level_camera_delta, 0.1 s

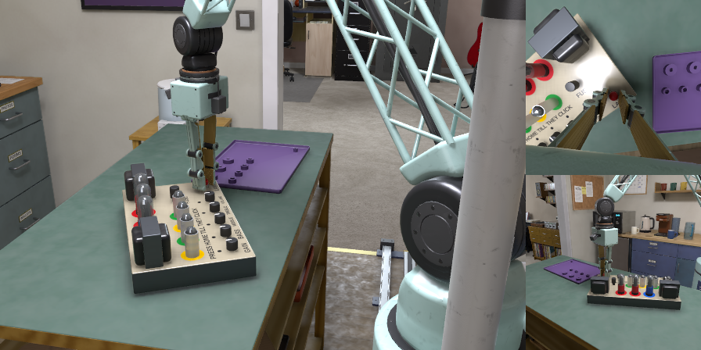R -146 518 1304, 0 100 0, 50 0 87, 29. Base. Camera 595, 0 37 93, 100 1 0

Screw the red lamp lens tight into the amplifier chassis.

R500500501500461499500 B500500500
